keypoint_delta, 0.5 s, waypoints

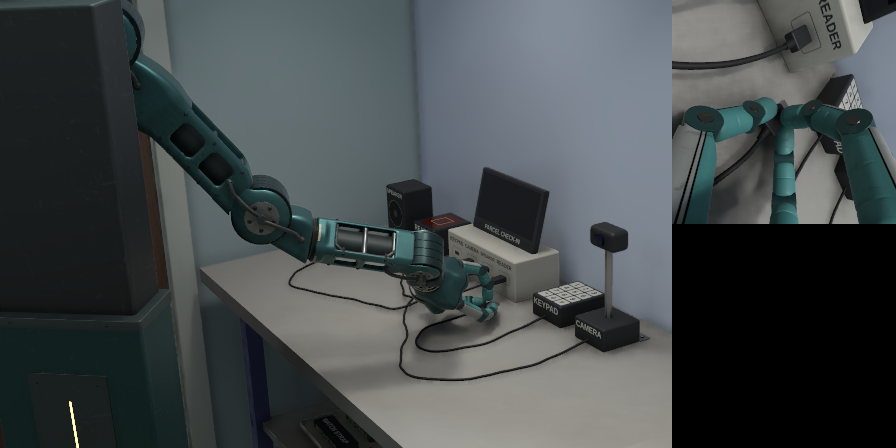R 206 768 1795, 71 51 49, 70 -43 -57, 9, tips 0 -16 152, 5 3 146, -14 8 151. Base. Camera 799, -2 32 95, 100 7 0

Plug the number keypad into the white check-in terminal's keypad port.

R471450561510497490497505499t500503499i507504504m503498499
